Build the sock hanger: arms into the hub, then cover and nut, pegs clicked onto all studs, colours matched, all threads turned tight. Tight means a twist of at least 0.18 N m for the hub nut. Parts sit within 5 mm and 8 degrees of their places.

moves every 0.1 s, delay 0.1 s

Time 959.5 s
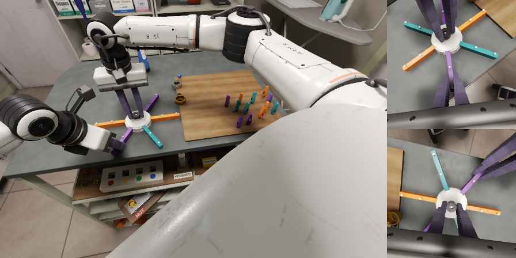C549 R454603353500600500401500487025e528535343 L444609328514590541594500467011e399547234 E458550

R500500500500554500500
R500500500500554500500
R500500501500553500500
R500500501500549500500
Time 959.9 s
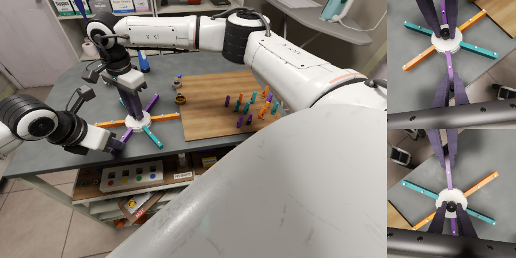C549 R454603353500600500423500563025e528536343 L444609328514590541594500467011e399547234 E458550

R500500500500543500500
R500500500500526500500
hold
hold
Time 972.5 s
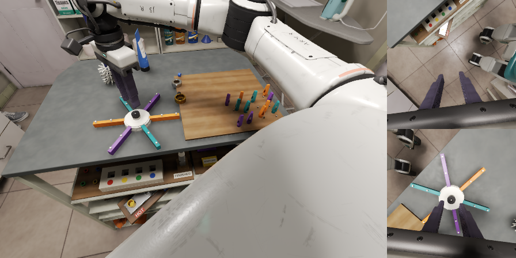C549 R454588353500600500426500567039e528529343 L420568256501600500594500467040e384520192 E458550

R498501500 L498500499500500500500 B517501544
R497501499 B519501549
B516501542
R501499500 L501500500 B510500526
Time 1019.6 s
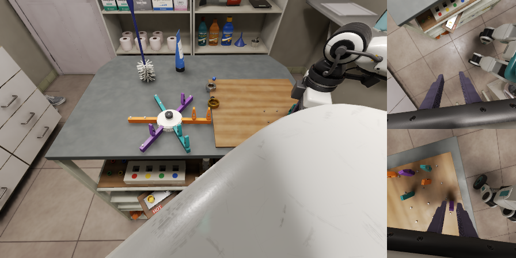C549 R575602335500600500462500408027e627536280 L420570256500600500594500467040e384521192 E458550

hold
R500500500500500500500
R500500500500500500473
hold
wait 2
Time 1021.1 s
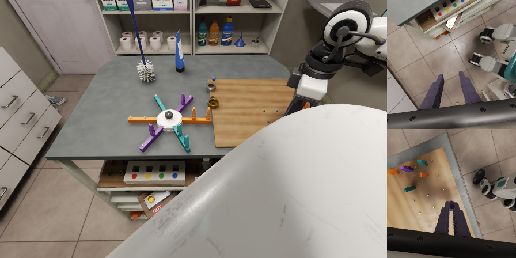C549 R566593334500600501449501414010e625534288 L420570256500600500594500467040e384521192 E458550

R446494495500524501500
R446494494500524501500
R446493495500524501500
R447494495500525501500
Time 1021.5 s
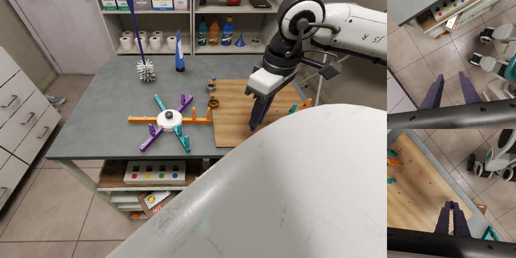C549 R543589332501600500422501437010e614533312 L420570256500600500594500467040e384521192 E458550

R447494495500525501500
R446493495500524501500
R446493495500524500500
R446493495500524501500e444490528
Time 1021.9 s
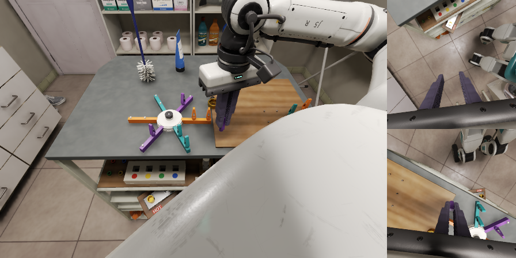C549 R519586330501600500405501469010e593531333 L420570256500600500594500467040e384521192 E458550

R446493495500524501500e445490522
R447493495500524501500e444491516
R446494495500524501500e445493511
R446494495501524501500
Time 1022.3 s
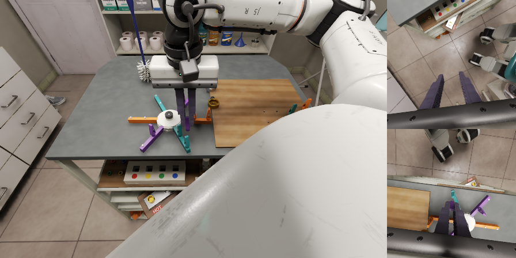C549 R495583327501600500400501506010e567526344 L420569256500600500594500467040e384521192 E458550

R447495495501524501500
R450498495500523501500
R460510496500518501500
R471522498501513501500
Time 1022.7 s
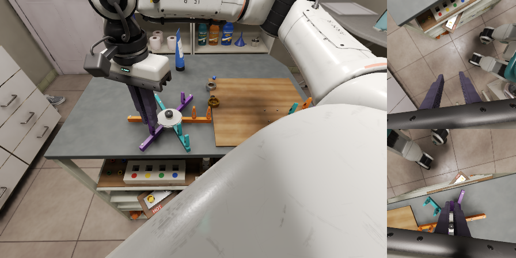C549 R472580325501600500409501541010e543523345 L420568256500600500594500467040e384520192 E458550

R485525499500507501500
R495522499500502501500
R499513501
hold
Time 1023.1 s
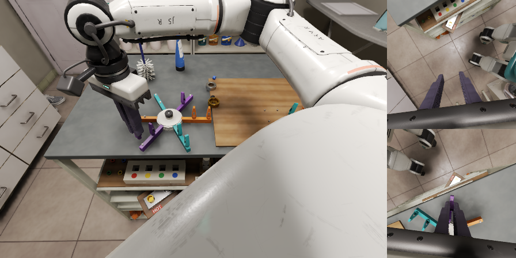C549 R464590324500600500414500552010e536527345 L420568256500600500594500467040e384520192 E458550

R500500500500500500500
hold
hold
R500505500
R500511501500501500500
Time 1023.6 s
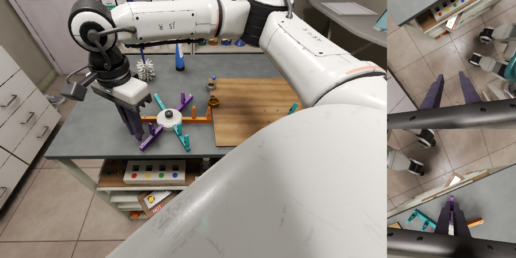C549 R464591325500600500414500552010e536527345 L420569256500600500594500467040e384520192 E458550

R500513501
R500512500
R500512500
R500513500
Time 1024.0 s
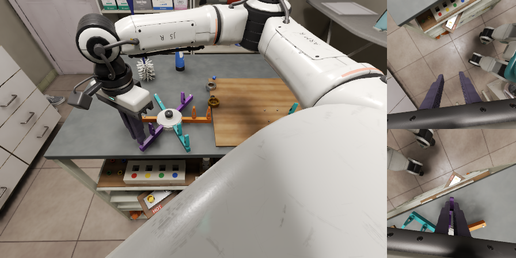C549 R463596325500600500415500553010e536530345 L420568256500600500594500467040e384520192 E458550

R500515500
R500521500
R501522500
hold
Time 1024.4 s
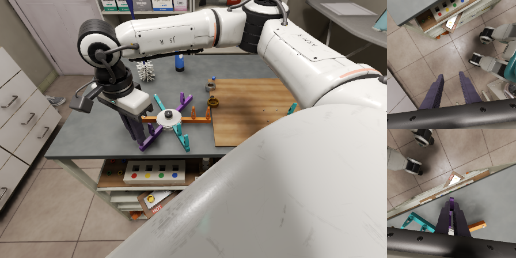C549 R463597326500600501415499553010e535531346 L420569256500600500594500467040e383520193 E458550

hold
hold
R501509500
R501502500499500499514
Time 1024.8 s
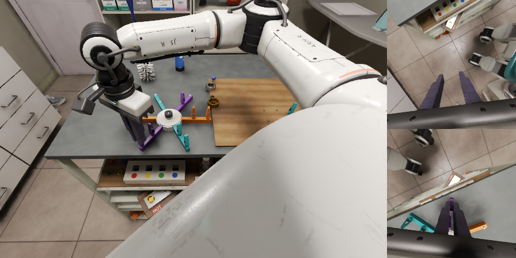C549 R463598325500600501415499553010e535531346 L420569256500600500594500467040e384520193 E458550

R501500500
hold
hold
hold
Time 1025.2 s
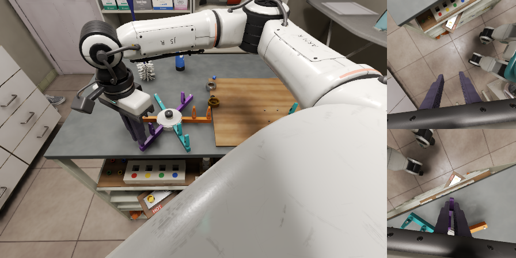C549 R464598325500600500415500553022e536531345 L420568256500600500594500467040e384520192 E458550

hold
R499498500
R499489500
R502478500500500500503
R512472501500503500500
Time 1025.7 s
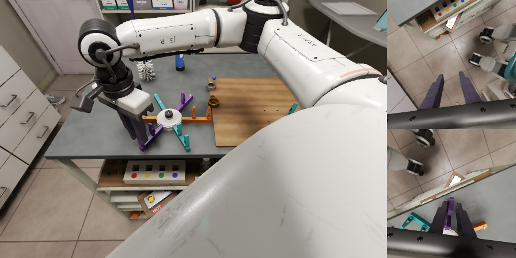C549 R463596325500600500415500553024e536530345 L420568256500600500594500467040e384520192 E458550

R524471503500507500500
R538483505500511500500
R549495507500514500500
R554501508499515500500
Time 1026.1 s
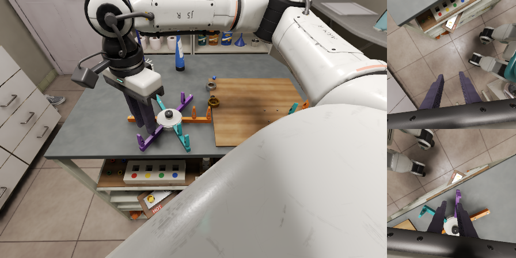C549 R474586326500600501421499561027e546526346 L420568256501600500594500467040e384520192 E458550

R554502508499515499500
R554502507500515499500
R554502507500515499500
R554502507499515499500
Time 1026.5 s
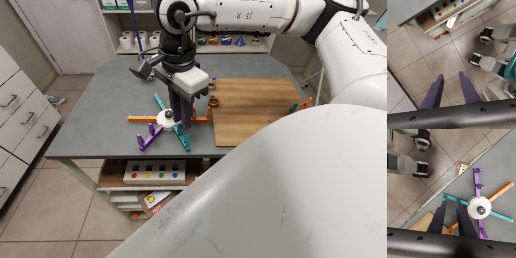C549 R498586329499600501437499578027e571528343 L420568256501600500594500467040e384520192 E458550

R554501507499516499500
R554501507500516499500
R554502507500515499500
R554502508500515499500
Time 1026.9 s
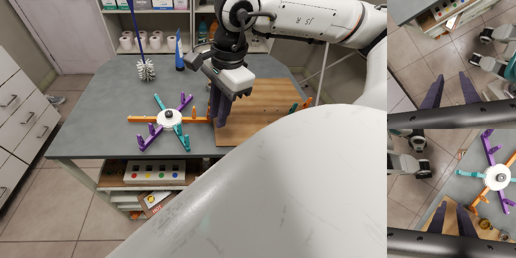C549 R522586332499600500457500590027e596530331 L420568256501600500594500467040e384520192 E458550

R554501508500515499500
R554501508500515499500
R554501508500515499500e530512452
R554501508500516499500
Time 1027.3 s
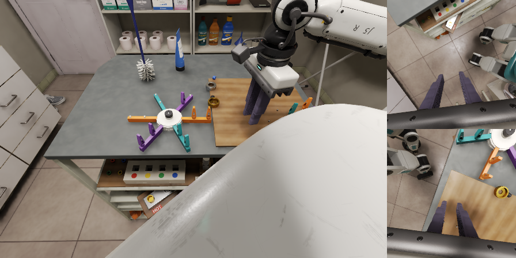C549 R546587336500600500479500598027e615533311 L420568256501600500594500467040e384520192 E458550

R553502507500516500500e520502454
R553502507500515499500e516490455
R554501507500515499500e512488460
R554501508500515499500
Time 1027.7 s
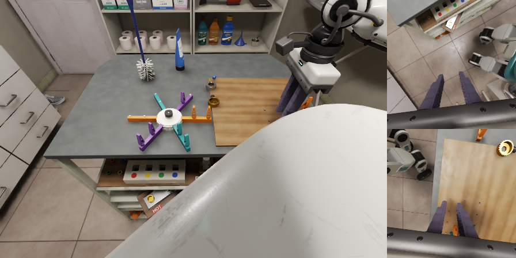C550 R569588339499600500503500600027e625535290 L420569256501600500594500467040e384520192 E458550

R554501508500515499500
R551503508501515499500
R547508506501514499500e502502482
R532517504500509499500
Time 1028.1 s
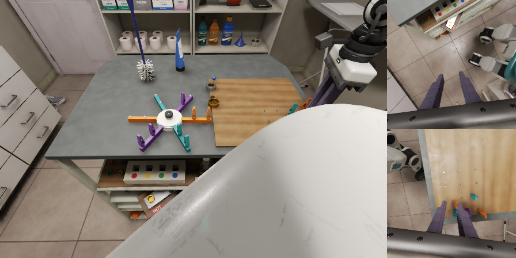C549 R593589342500600500526500596027e627532276 L420569256500600500594500467040e384520192 E458550

R515524503500504500500
R505525502
R500521500
R499512500
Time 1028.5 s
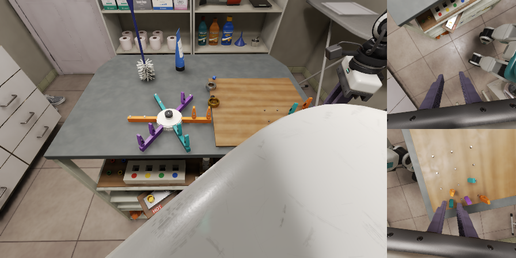C549 R602598343499600500535501594027e628533273 L420568256500600500594500467040e384520192 E458550

hold
hold
hold
R500500500500500500473
hold
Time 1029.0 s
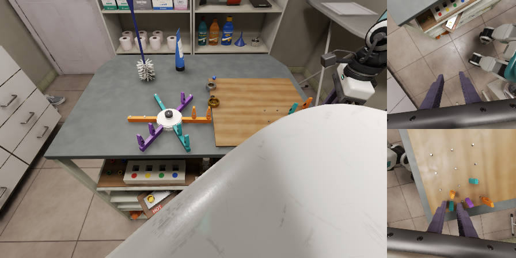C549 R602601344500600500535500594027e628533273 L420569256500600500594500467040e384520192 E458550

hold
hold
hold
hold
R500495500e500503500
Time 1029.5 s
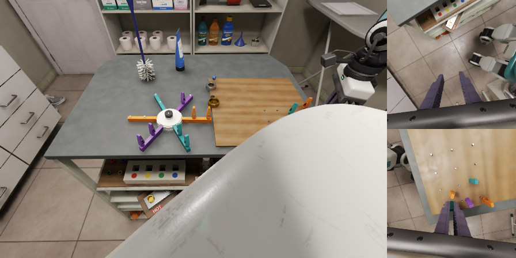C549 R602601343500600500535500594010e628533273 L420569256500600500594500467040e384520192 E458550

R500485500e500501500
R499474500e500497502
R497464500500499500500e500495505
R487466503500493499500e499488511
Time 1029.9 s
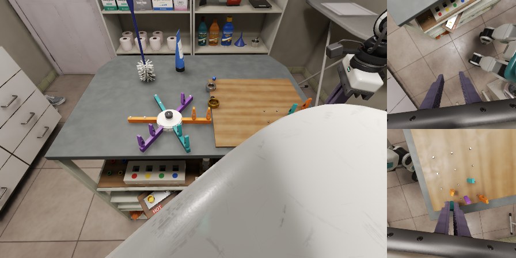C549 R602593344500600500535500594010e627534273 L420569256500600500594500467040e384520192 E458550

R469478507500484500500e497483521 Le500502501
R456490510499477500500e496489530
R450497511499474500500e493500536
R450498511500473500500e491501539 Le500499500
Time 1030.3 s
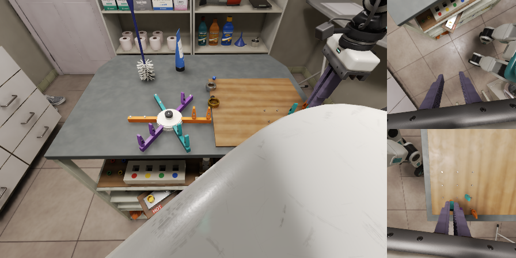C549 R587584347501600500509500600010e627528281 L420569256500600500595500467040e384521192 E458550

R450499510500473501500e488503540
R449499512500473501500e485501542
R449501511500474500500e481505543
R449499512501474501500
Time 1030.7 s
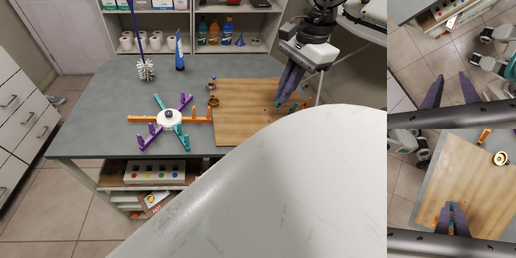C549 R565583352501600500467501595010e621529300 L420568256500600500594500467040e384521192 E458550

R450500510500473501500
R450499511500473501500
R450499511500474500500
R450499511500474500500e463503536
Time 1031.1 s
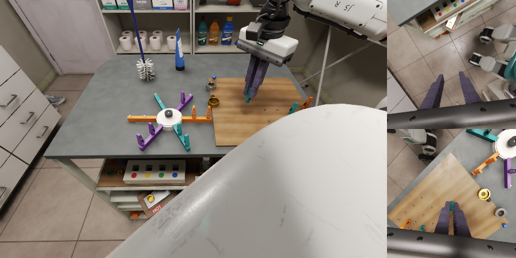C549 R542582357500600500432500573010e609530319 L420568256500600500594500467040e384520192 E458550

R450499511500474501500e461501532
R450500511501474501500e459501529 Le500498498
R450500511501474501500
R449498512501473501500
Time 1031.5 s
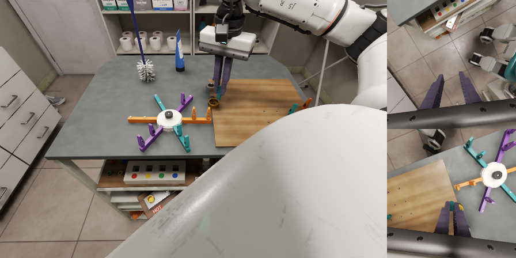C549 R520583361501600500409501540010e591532335 L420569255500600500594500467040e384520192 E458550

R450499511501473501500
R450500511501474500500
R450499511500474500500
R450499511500474501500
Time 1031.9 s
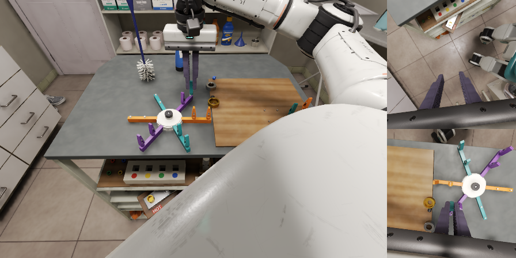C549 R498583366501600499400501500010e569533344 L420569256500600500594500467040e384520192 E458550

R450499512501474501500
R454504510501475501500
R461511509501479501500
R473517507501486501500
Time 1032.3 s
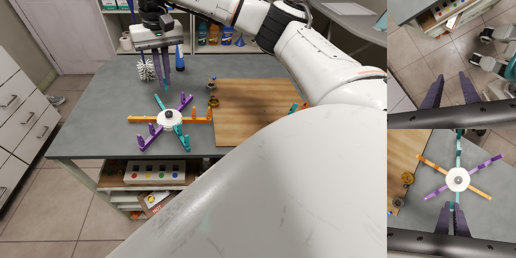C549 R477584371501600499407500462010e547532346 L420569256500600500594500467040e384520192 E458550

R488520504501494501500
R498516501
R501507501500500500500
hold
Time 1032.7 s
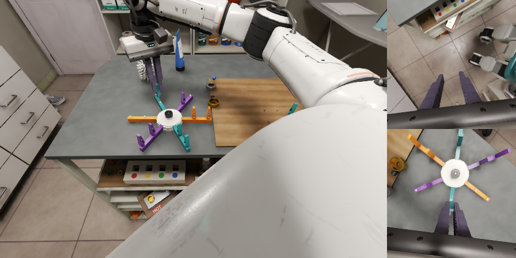C549 R471591372500600500411500454010e541535346 L420569256500600500594500467040e384520192 E458550

R500500500500500500500
hold
R500503500
R500509500
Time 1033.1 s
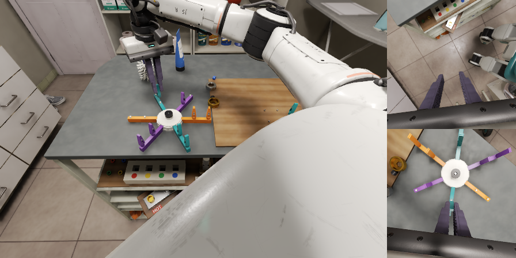C549 R471591372500600500411500454010e541535346 L420569256500600500594500467040e384520192 E458550

R500512501
R500512501
R500512500
R500513500
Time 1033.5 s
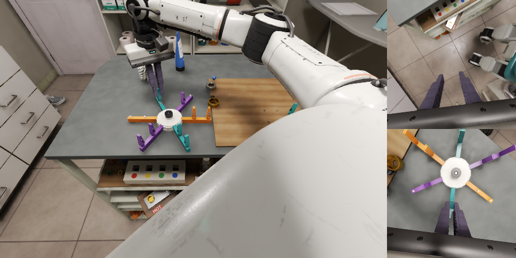C549 R471596372500600500411500454010e541537346 L420569256500600500594500467040e384520192 E458550

R500515500
R500521500500499500500
R500524500
R500524500
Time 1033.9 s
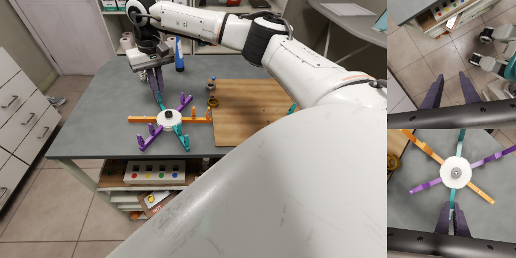C549 R471598373500600501412500453010e541539347 L420569256500600501594500467040e383520193 E458550

hold
hold
hold
R500511500
R500503500499500500514
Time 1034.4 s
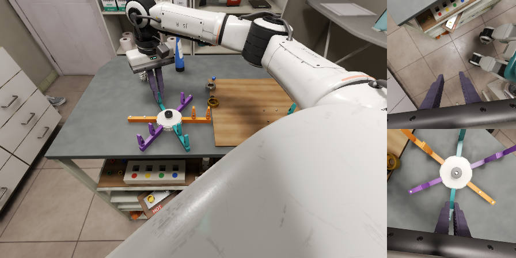C549 R471599373500600501412500453010e541539347 L420569256500600500594500467040e384520193 E458550

R500501500
hold
R500500500
R500497500
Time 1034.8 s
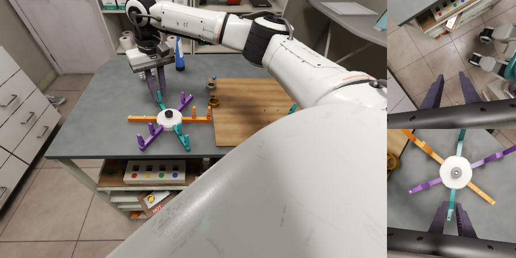C549 R471599372500600500412500453024e541539346 L420569256500600500594500467040e384520192 E458550

R500489500
R501480500500500500503
R510472500500501500500
R520470499
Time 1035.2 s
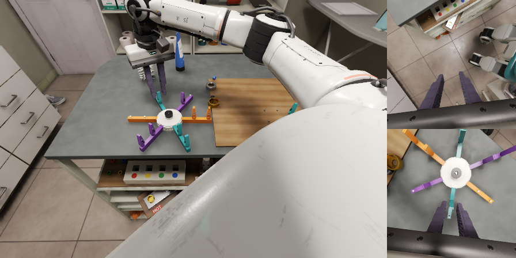C549 R472594372500600500412500453027e541537346 L420569256500600500594500467040e384520192 E458550

R535481499500502500500e533490502
R547495498499503499500
R552501498499504500500
R553502498499504500500
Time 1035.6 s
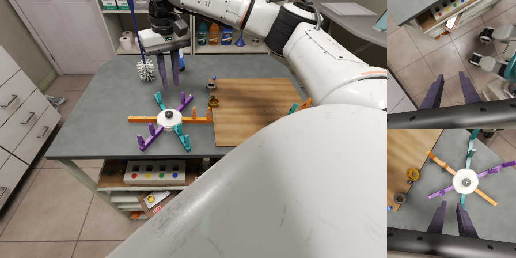C549 R486586372500600501410500456027e555533346 L420569256500600500594500467040e384520192 E458550

R553502498500503499500
R552502498500503499500
R551501498499503500500
R552501498499503500500
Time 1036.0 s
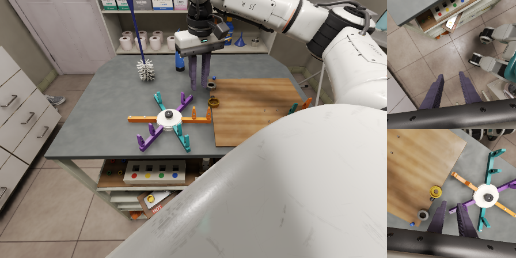C549 R509587371500600501408500461027e577534341 L420569256501600500594500467040e384520192 E458550

R553502498499503499500
R552501498499504499500
R552501498500504499500
R552501498500503500500
